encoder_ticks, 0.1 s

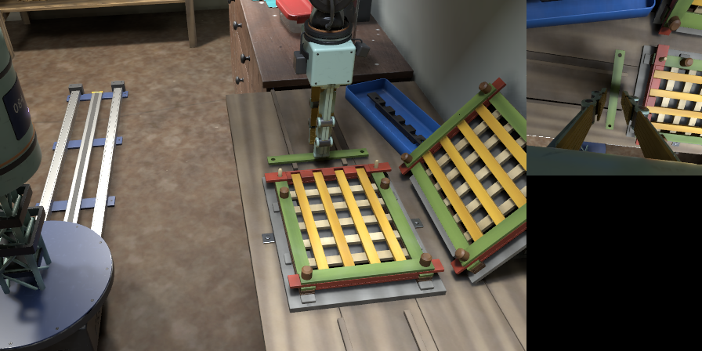R joints 16 52 99 -1 30 -15, 806 -222 42, -1 0 -100, 0 -100 0, 38. Torso joints 165. Camera 563 -1142 706, 10 77 -63, 99 -13 -1
2228,2637,3173,2040,2385,1874,38,165

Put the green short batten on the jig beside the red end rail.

2230,2639,3174,2046,2380,1866,38,165
